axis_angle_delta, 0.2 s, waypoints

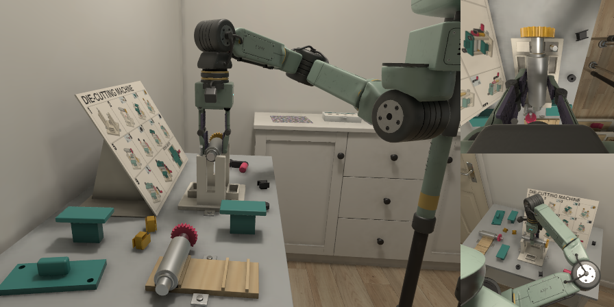R 646 25 919, 0 -1 -100, -99 -15 0, 35. Base. Camera 444 753 1118, 21 -94 -28, -97 -22 2

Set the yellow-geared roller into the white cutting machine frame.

position: 0.0 0.0 -2.0; rotation: -0.92 0.38 0.05 0.1; gripper: 2.6
